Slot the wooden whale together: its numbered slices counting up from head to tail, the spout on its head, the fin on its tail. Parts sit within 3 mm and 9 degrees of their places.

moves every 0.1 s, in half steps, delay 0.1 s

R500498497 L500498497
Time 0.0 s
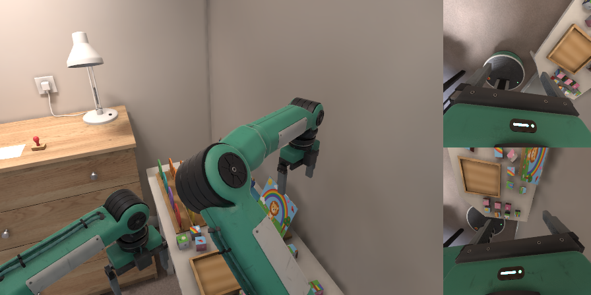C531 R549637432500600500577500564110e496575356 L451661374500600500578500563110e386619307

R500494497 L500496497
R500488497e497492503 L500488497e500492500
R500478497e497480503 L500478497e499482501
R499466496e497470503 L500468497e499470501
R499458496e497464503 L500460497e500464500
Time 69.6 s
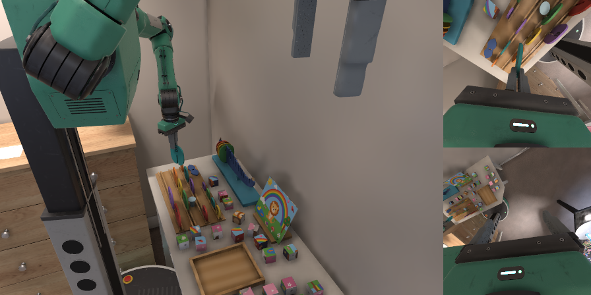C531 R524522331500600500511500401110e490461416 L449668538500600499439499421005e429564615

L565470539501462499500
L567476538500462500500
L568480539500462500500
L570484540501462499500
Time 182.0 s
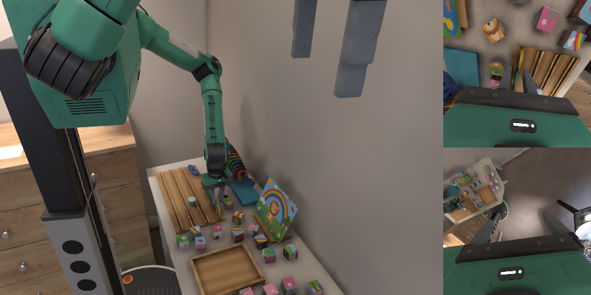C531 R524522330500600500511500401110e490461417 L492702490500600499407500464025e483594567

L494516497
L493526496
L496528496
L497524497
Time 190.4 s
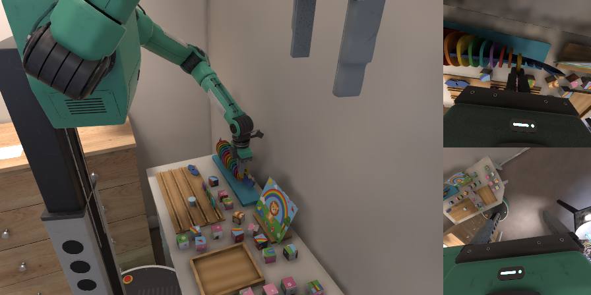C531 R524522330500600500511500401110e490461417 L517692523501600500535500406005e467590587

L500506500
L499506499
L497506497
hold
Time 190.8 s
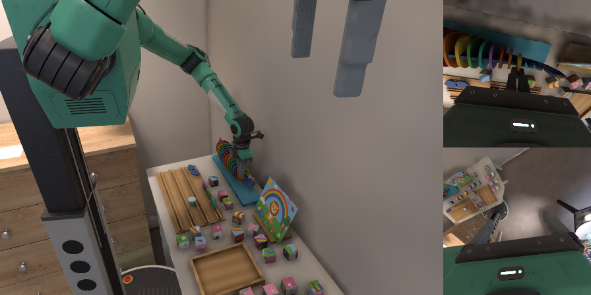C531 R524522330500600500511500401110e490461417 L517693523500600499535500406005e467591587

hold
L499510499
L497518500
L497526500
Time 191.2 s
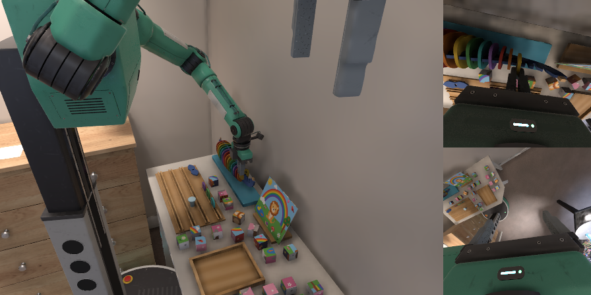C531 R524522330500600500511500401110e490461417 L517694523500600499535499406005e467591586

L497528500
L497522500
L497516500
hold
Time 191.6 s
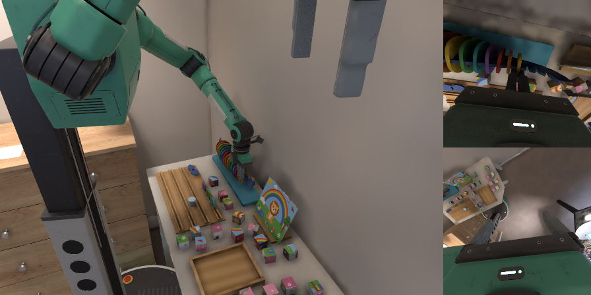C531 R524522330500600500511500401110e490461417 L517698523500600499535499406005e467593585

hold
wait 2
L497504500
L499502499500500500510
L497502497500500500507
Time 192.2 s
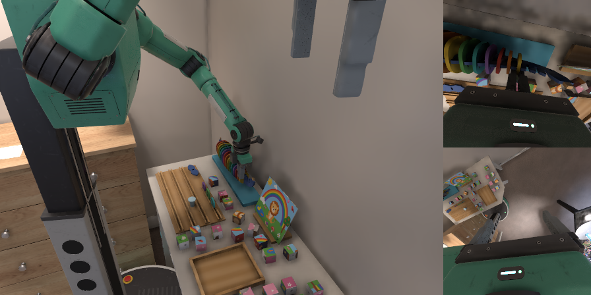C531 R524522330500600500511500401110e490461417 L517698523500600499535499406005e467594585

hold
hold
L497496500
L497486500
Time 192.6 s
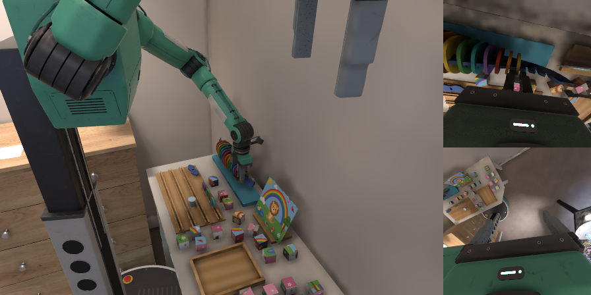C531 R524522330500600500511500401110e490461417 L517699523500600499535499406012e467594584

L499472499
L499456499500504500500e506476514
L497444500500508500500e506470520
L489450497500520500500e503472520
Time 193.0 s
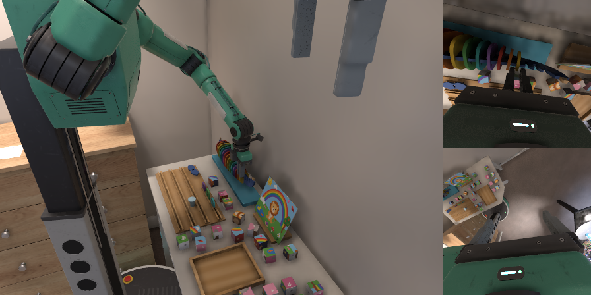C531 R524522330500600500511500401110e490461417 L517694523500600499534499406012e467591586

L477464497500530500500e500478517
L467478493500536500500
L465486493500538500503
L460492492500538500500
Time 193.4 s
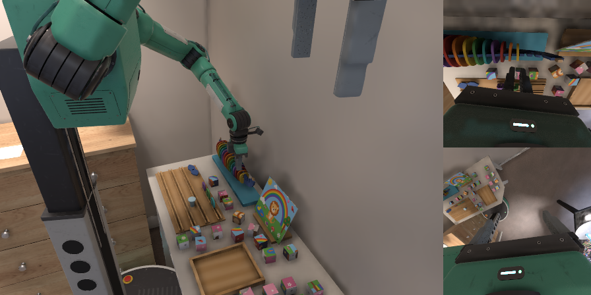C531 R524522330500600500511500401110e490461417 L514686522500600499516499401012e466586591

L460496492500538500503
L457502492500538500500
L459504493500538500500
L459506493500538500500
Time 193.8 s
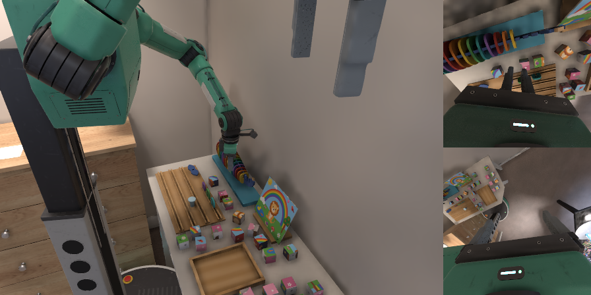C531 R524522330500600500511500401110e490461417 L506685521500600499488499401017e465585593

L460508492500538500505e504494501
L460512492500538500500
L462512493500538500500
L462514493500538500500
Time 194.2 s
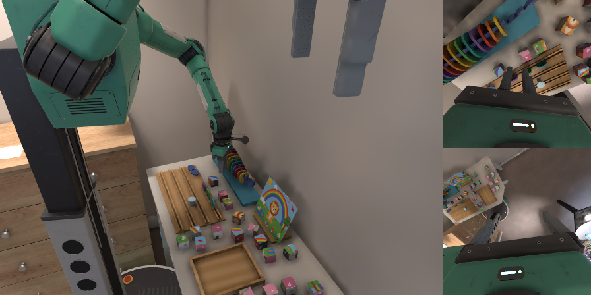C531 R524522330500600500511500401110e490461417 L497687519501600499461499408022e465584593

L462514493500538500504
L463516492500538500500
L465520493500538500500
L465522493500538500500
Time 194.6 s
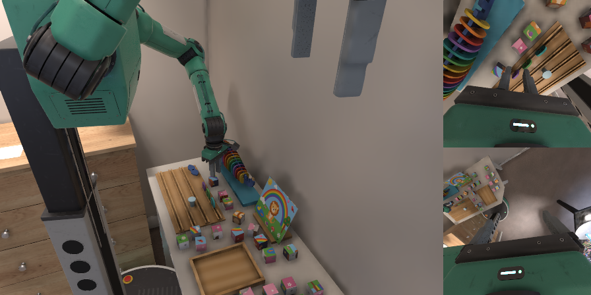C531 R524522330500600500511500401110e490461417 L490690518501600499437500422026e464585593

L469524495500538500500e511504489
L472528495500538500500e515504487
L477530497500538500500
L482530496500534500500
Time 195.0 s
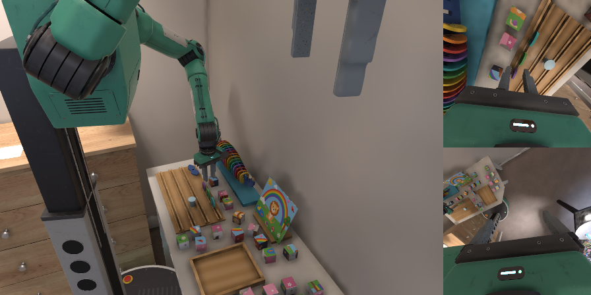C531 R524522330500600500511500401110e490461417 L484696517500600499418500443026e466586591

L489528497500530500500
L493522499500520500500
L494516500500512500500
L497508500
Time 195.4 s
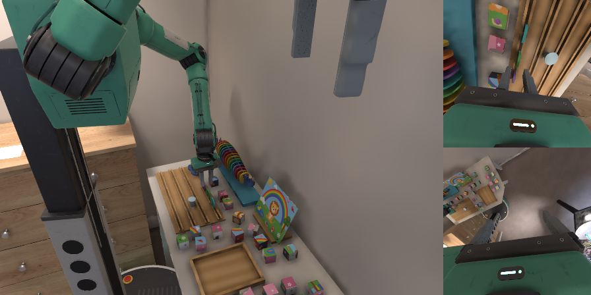C531 R524522330500600500511500401110e490461417 L481702517500600499408500462026e468588588

hold
hold
hold
L499508499
L499516499
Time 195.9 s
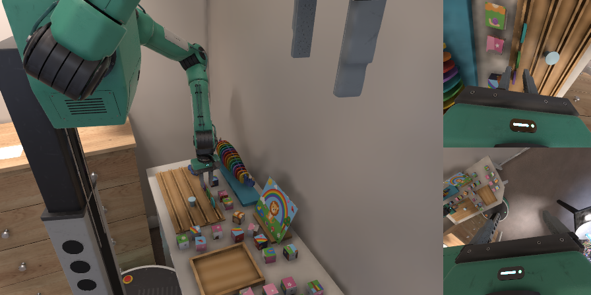C531 R524522330500600500511500401110e490461417 L481703517500600499407500464026e468589588

L499524501
L499526501
L500524500
L499518499
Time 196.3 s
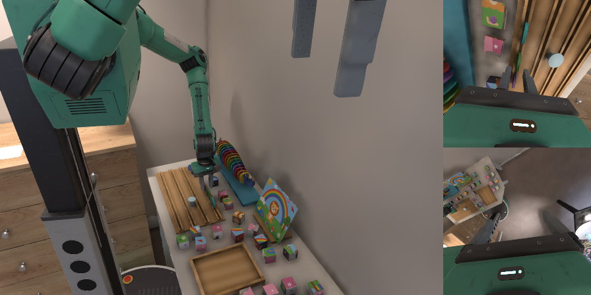C531 R524522330500600500511500401110e490461417 L481708517500600499407500464026e467591586

hold
L497502500
hold
L499498499500500500474
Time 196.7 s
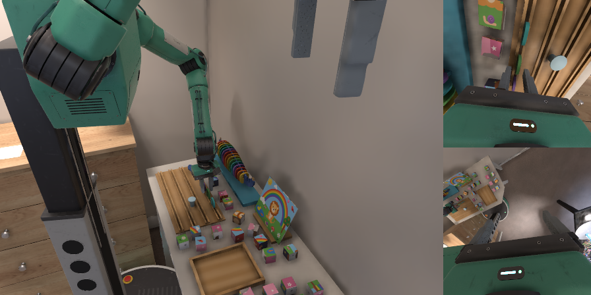C531 R524522330500600500511500401110e490461417 L481711517500600499407500464026e467593585

hold
hold
hold
L499492501
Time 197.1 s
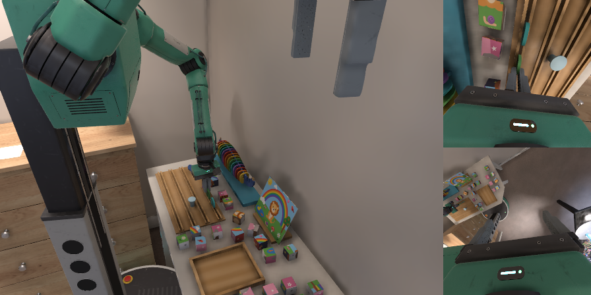C531 R524522330500600500511500401110e490461417 L481711517500600499407499464005e467593585

L499480501
L500470500501494499500
L499466499500484500500e500486511
L501462499500474500500
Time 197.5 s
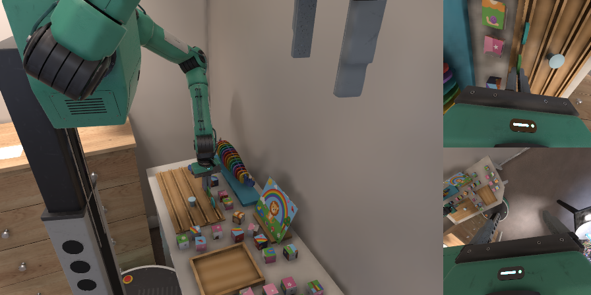C531 R524522330500600500511500401110e490461417 L481707517500600499407500462005e467591587

L506458500500466500500
L510456501500462500500
L514456500500462500500
L518458501500462500500
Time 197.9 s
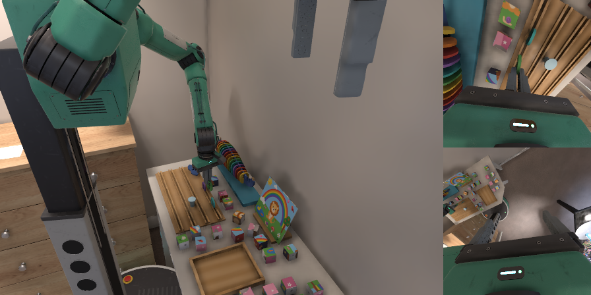C531 R524522330500600500511500401110e490461417 L483699517500600499418499442005e465588590

L523460500500462500500
L525462500500464500500
L527464501500464500500e504488504
L530466501500462500500
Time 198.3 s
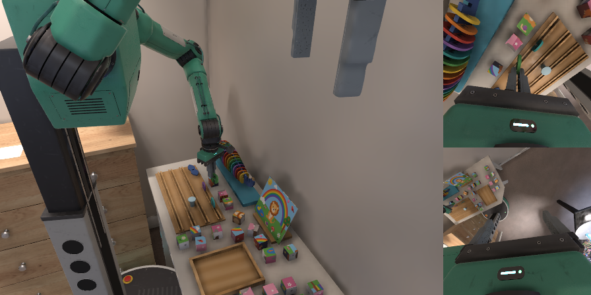C531 R524522330500600500511500401110e490461417 L488691517500600499437499422005e463586593

L534468503500462500500
L535472501500464500500
L537474502500464500500
L538476501500462500500
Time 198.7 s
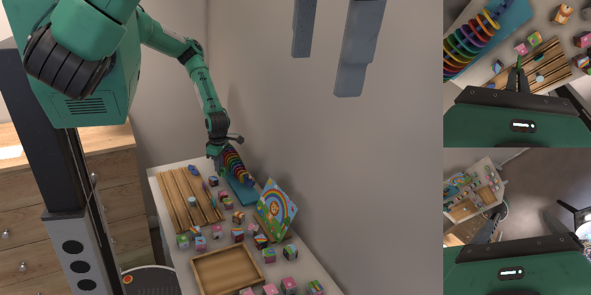C531 R524522330500600500511500401110e490461417 L495684518500600499460499408005e463584594

L538478501500462500500
L540482502500462500500
L542484502501464499500e515498490
L542486502501464499500
